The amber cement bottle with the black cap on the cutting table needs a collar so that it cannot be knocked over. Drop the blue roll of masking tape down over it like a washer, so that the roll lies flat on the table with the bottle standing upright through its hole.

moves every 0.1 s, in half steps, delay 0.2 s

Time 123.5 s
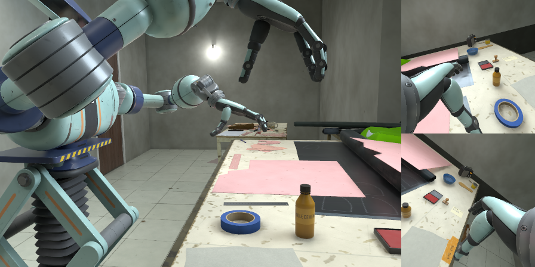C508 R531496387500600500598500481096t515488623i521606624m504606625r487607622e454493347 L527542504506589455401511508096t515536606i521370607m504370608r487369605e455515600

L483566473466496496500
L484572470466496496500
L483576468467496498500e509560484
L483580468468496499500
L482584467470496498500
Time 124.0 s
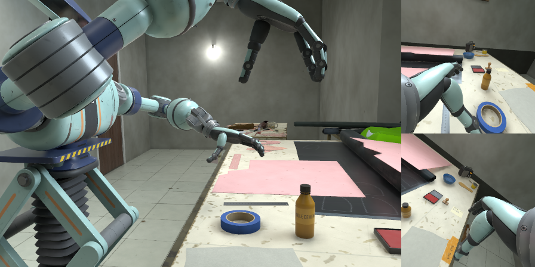C508 R531495387500600500598500481096t515488623i521606624m504606625r487607622e454493347 L525559495511571430401516500096t515536606i521370607m504370608r487369605e451523600

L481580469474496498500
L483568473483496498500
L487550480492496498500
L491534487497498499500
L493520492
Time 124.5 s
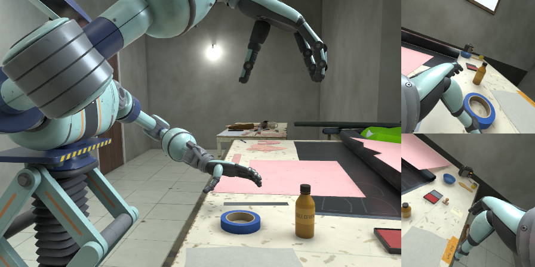C508 R531496387500600500598500481096t515488623i521606624m504606625r487607622e454493347 L522577487515553417402517494096t515536606i521370607m504370608r487369605e446543594

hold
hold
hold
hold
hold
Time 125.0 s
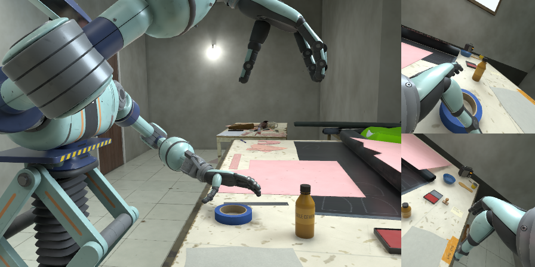C508 R531496387500600500598500481096t515488623i521606624m504606625r487607622e454493347 L521582484516552416402517493096t515536606i521370607m504370608r487369605e445549592

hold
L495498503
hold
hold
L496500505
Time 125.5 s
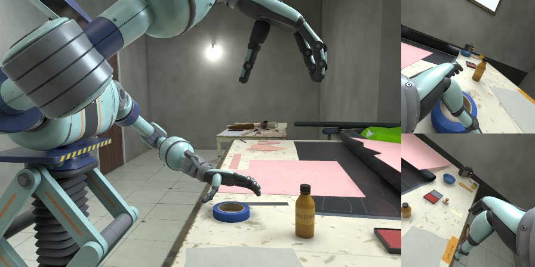C508 R531496387500600500598500481096t515488623i521606624m504606625r487607622e454493347 L521582484516552416402517493096t515536606i521370607m504370608r487369605e445549592

L494506510
L491514516
L489524522
L487530523
L490530515
